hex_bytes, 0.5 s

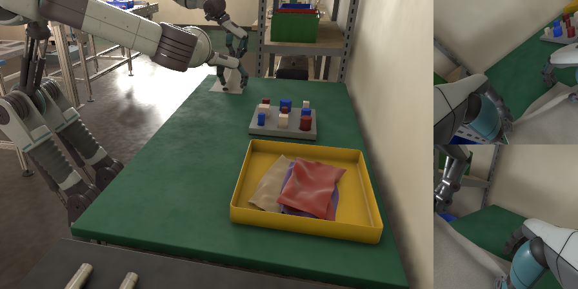R 76 470 1463, 25 95 20, 96 -22 -17, 50, tips 21 23 153, 30 93 154, 5 93 154. L 95 391 1632, 1 100 0, -94 1 33, 0, tips 21 -45 153, 30 -59 154, 5 -55 152. Base. Camera 1303, 0 47 88, 100 0 0

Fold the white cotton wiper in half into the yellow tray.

7ED7EE7FA8447FB80F9FF7FD8338007FF7DE8018007DA7FF800800800800800800FFF800800800800800800800800800800800800
